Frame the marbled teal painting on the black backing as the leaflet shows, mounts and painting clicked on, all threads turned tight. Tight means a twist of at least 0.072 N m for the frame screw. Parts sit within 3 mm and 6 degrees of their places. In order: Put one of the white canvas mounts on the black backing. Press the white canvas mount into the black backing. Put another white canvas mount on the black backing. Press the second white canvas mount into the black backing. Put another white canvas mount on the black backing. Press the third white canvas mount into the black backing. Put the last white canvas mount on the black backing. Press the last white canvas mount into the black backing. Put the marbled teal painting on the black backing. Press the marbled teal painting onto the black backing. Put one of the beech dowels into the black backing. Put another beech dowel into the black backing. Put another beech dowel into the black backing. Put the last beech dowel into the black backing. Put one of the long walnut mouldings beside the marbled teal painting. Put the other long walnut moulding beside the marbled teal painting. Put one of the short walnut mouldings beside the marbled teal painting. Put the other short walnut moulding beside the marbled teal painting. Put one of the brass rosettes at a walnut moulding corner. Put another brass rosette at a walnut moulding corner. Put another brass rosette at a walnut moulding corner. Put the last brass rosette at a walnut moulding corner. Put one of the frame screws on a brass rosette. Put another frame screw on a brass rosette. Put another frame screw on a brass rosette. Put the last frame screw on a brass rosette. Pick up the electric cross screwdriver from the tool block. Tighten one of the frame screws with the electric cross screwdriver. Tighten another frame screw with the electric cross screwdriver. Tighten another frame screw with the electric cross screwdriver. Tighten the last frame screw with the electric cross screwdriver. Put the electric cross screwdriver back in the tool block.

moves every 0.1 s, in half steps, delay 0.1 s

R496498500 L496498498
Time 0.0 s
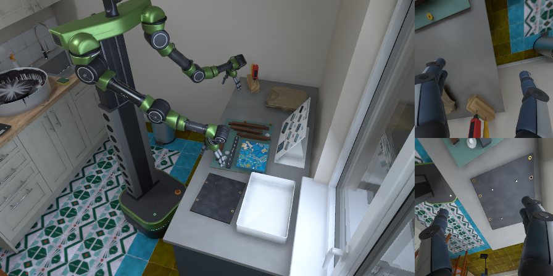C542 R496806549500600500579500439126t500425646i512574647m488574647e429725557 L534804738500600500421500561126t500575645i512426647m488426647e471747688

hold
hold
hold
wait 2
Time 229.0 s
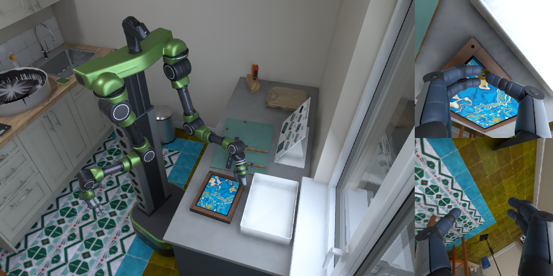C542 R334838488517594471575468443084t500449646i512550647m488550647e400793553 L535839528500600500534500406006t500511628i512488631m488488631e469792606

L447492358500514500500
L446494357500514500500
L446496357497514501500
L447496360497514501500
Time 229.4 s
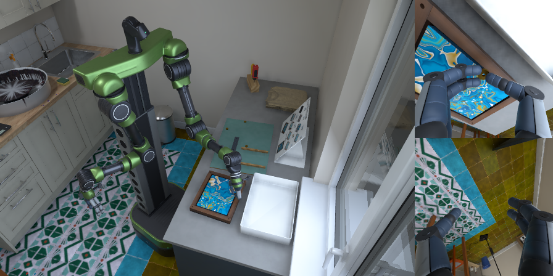C542 R334838488517594471575468443084t500449646i512550647m488550647e400793553 L526839503500600501525501403006t500511628i512488631m488488631e474786589

L449498363497516501500
L455502379498518499500
L462506402498518499500
L475506440
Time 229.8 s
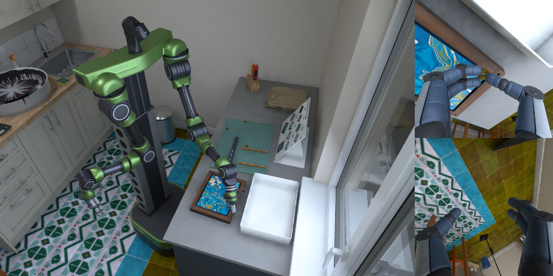C542 R334838488518594471575468443084t500449646i512550647m488550647e400793553 L519839482500600501517501401006t500511628i512488631m488488631e476777574

L486502469
hold
L498498499
hold
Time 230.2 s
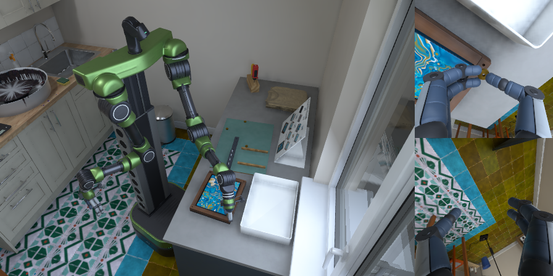C542 R334838488518594471575468443084t500449646i512550647m488550647e400793552 L516840476500600500513500401006t500511628i512488631m488488631e476774571

hold
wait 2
L500498504
L502498505
hold
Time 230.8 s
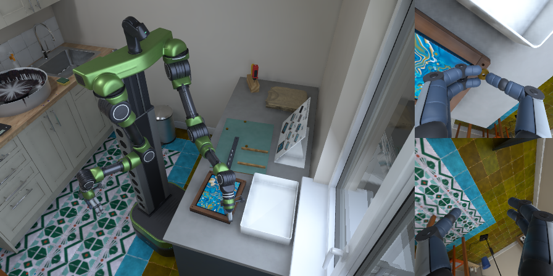C542 R334838488518594471575468443084t500449646i512550647m488550647e400793552 L516840476500600500513500401006t500511628i512488631m488488631e477774571

hold
hold
L500510504
L500522504
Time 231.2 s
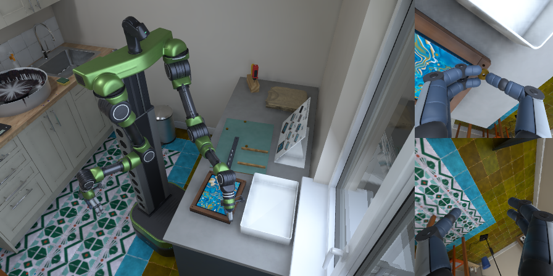C542 R334838488518594471575468443084t500449646i512550647m488550647e400793552 L517840477500600500513500401006t500511628i512488631m488488631e477775571

L501532503
L501536503
L501532503
L501524503
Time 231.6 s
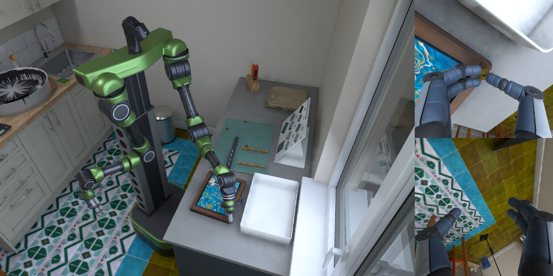C542 R334838488518594471575468443084t500449646i512550647m488550647e400793552 L517845477500600500513500401006t500511628i512488631m488488631e477774571

L499514502
hold
hold
hold
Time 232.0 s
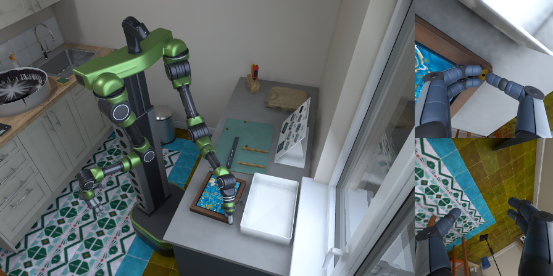C542 R334838488518594471575468443084t500449646i512550647m488550647e400793552 L517848477500600500513500401006t500511628i512488631m488488631e477773570

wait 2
Lt500498500i500502499m500501500
Lt500501500i500501500m500501500
Lt500502500i500498500m500498500
Lt500503500i500497500m500497500
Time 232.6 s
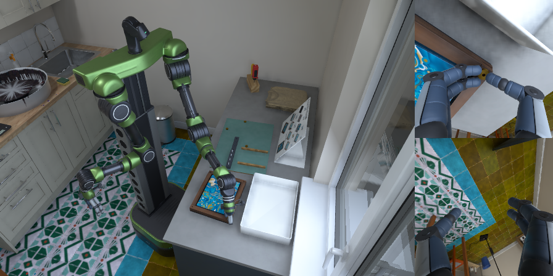C542 R334838488518594471575468443084t500449646i512550647m488550647e400793552 L517848477500600500513500401006t500512629i512488631m488488631e477773570

Lt500506500i500494500m500493500
Lm500495500
Lt500504501
hold
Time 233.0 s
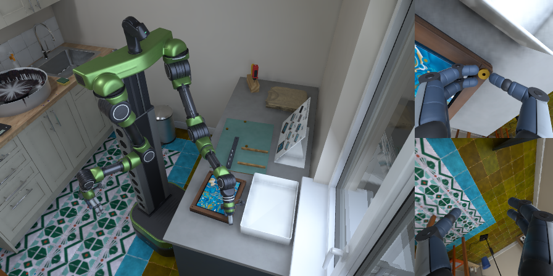C542 R334838488518594471575468443084t500449646i512550647m488550647e400793552 L517848477500600500513500401018t500518629i512482631m488483631e477773570

L501492503
L501484503t500501500
L501472503
L499462502
L499464502
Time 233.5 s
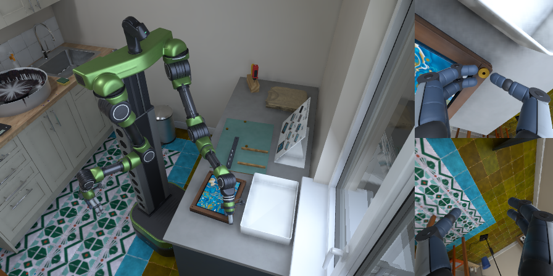C542 R334838488518594471575468443084t500449646i512550647m488550647e400793552 L517845477500600500513500401019t500519629i512482631m488482631e477774571

L499474502
hold
hold
hold
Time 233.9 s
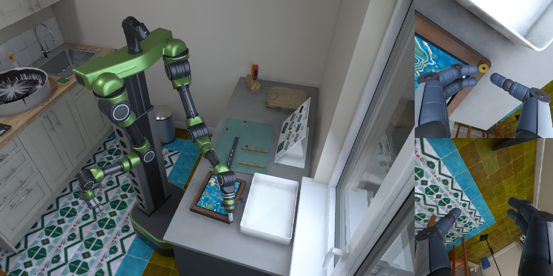C542 R334838488518594471575468443084t500449646i512550647m488550647e400793552 L517842477500600500513500401020t500519629i512482631m488482631e477774571

L507498532500496500500t500501500i500499500m500499500
L515498562500490500500
L524500600499484502500
L530500625499480502500
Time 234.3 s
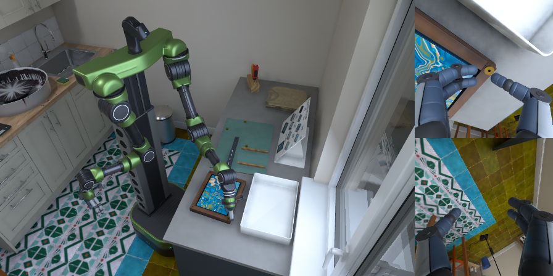C542 R334838488518594471575468443084t500449646i512550647m488550647e400793552 L518841481500600500516500401021t500520629i512482631m488482631e476777574

L535500638500478500500
L536502645500478500500
L536502645502478501500
L536502645502478501500
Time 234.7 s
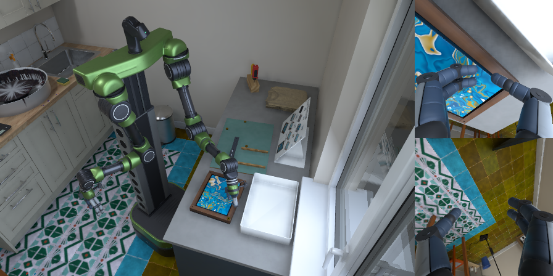C542 R334838488518594471575468443084t500449646i512550647m488550647e400793553 L524842505500600499528499404021t500520629i512481631m488481631e471788594

L535502642502478501500
L534502644502480501500
L534502644501480498500
L536502645501480498500
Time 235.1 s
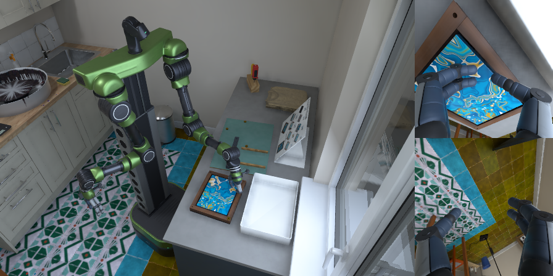C542 R334838488518594471575468443084t500449646i512550647m488550647e400793553 L530842527499600499539500408021t500520629i512481631m488481631e466793608

L537502643501478498500
L535502642502478501500
L535502642502478501500
L534502644502478501500
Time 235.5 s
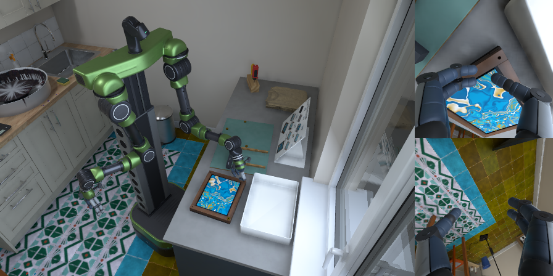C542 R334838488518594471575468443084t500449646i512550647m488550647e400793553 L535843546500600499548500412021t500520629i512481631m488481631e461794616

L534502644502478501500
L534502644503478499500
L534502644503478499500
L535502642501478498500
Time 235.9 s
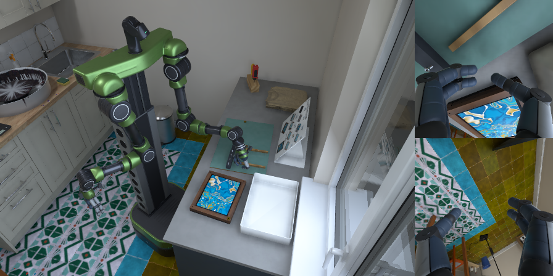C542 R334838488518594471575468443084t500449646i512550647m488550647e400793553 L542843571499600500559500420021t500520629i512481631m488481631e454795623

L535502642500478500500
L535502642500480500500
L535502642502480501500
L536502645503480499500
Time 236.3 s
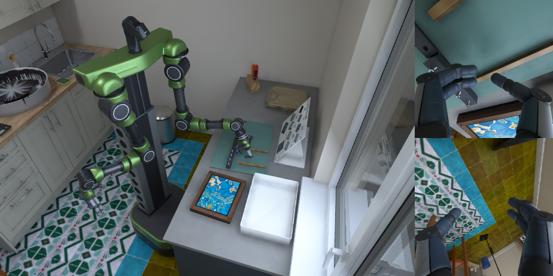C542 R334838488518594471575468443084t500449646i512550647m488550647e400793553 L548843593499600499568500427021t500520629i512481631m488481631e452795624

L535502642503478499500
L534502640503478499500
L529502622503480499500
L523502601502484501500
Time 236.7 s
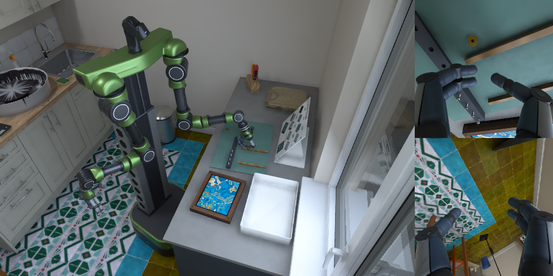C542 R334838488518594471575468443084t500449646i512550647m488550647e400793553 L553844615500600499576500435021t500520629i512481631m488481631e454795625

L516500565
hold
L502498514
hold
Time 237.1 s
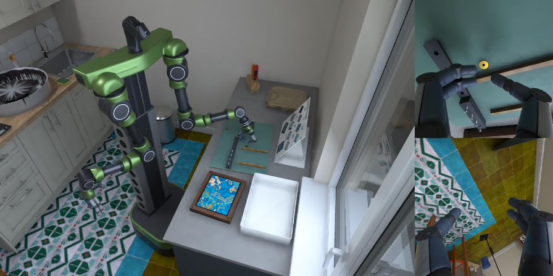C542 R335838488517594471575468443084t500449646i512550647m488550647e400793553 L555844623499600500579500438021t500520629i512481631m488481631e456795625

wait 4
L498500499
hold
hold
L496514498501498498500
L496530498
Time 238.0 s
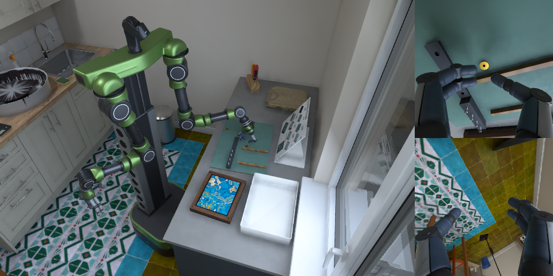C542 R334838488518594471575468443084t500449646i512550647m488550647e400793553 L555844623499600500579501438021t500520629i512481631m488481631e456795625

L496544498
L498548499
L498542499
L498534499
